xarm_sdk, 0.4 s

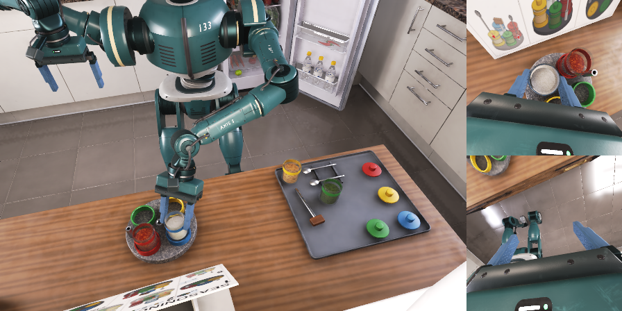R 298 -292 330, 0 0 -100, 0 -100 0, 110. L 601 -62 95, 50 -23 -83, -42 -91 0, 56. Base. Camera 1024 58 785, -68 6 -73, 10 99 -2
right.set_servo_cartesian([297.6, -291.6, 329.5, -180.0, 0.0, 0.0])
right.set_gripper_position(850)
left.set_servo_cartesian([601.1, -61.6, 95.3, 179.8, -33.7, -24.5])
left.set_gripper_position(432)
base.move(0.0, 0.0, 0.0)

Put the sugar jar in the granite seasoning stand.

right.set_servo_cartesian([297.6, -291.6, 329.5, -180.0, -0.1, -0.1])
left.set_servo_cartesian([601.6, -61.8, 82.9, 179.8, -33.8, -24.5])
left.set_gripper_position(355)
base.move(0.0, 0.1, 0.0)
